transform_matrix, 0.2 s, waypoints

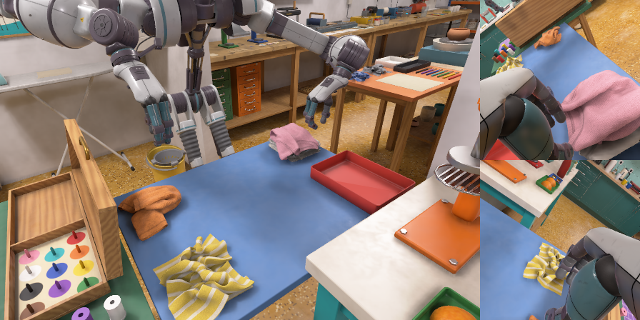R 629 -435 277, -1 -1 -100, 100 0 -1, 50, tips 21 23 153, 29 93 155, 6 94 154. L 613 157 136, -1 0 -100, 0 100 0, 35, tips 22 -30 152, 30 -84 154, 6 -87 154. Base. Camera 1302 -621 585, -73 46 -51, 55 83 -5
right matrix: -0.001 1.000 -0.011 0.629 1.000 0.001 -0.008 -0.435 -0.008 -0.011 -1.000 0.277; gripper: 0.050; thumb: 0.021 0.023 0.153; index: 0.029 0.093 0.155; middle: 0.006 0.094 0.154
left matrix: -1.000 0.002 -0.007 0.613 0.002 1.000 0.001 0.157 0.007 0.001 -1.000 0.136; gripper: 0.035; thumb: 0.022 -0.030 0.152; index: 0.030 -0.084 0.154; middle: 0.006 -0.087 0.154
base: 0.000 0.000 0.000

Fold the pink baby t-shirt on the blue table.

right index: 0.030 0.094 0.155
left matrix: -1.000 0.002 -0.006 0.613 0.002 1.000 0.002 0.157 0.007 0.002 -1.000 0.136; gripper: 0.040; thumb: 0.021 -0.027 0.153; index: 0.030 -0.088 0.154; middle: 0.006 -0.088 0.154
